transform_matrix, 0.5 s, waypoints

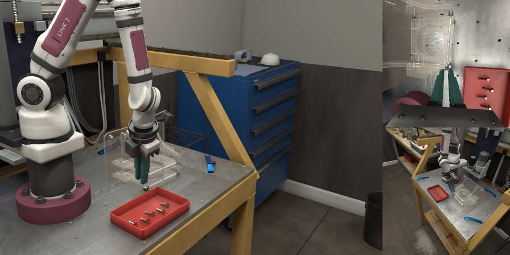R 172 -127 48, 20 27 -94, -10 -95 -29, 9. Camera -449 -737 483, 76 56 -33, 59 -81 1
matrix: 0.974 -0.101 0.204 0.172 -0.155 -0.950 0.271 -0.127 0.166 -0.295 -0.941 0.048; gripper: 0.009

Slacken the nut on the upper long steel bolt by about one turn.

matrix: 0.946 -0.093 0.310 0.170 -0.202 -0.918 0.340 -0.126 0.253 -0.384 -0.888 0.047; gripper: 0.025
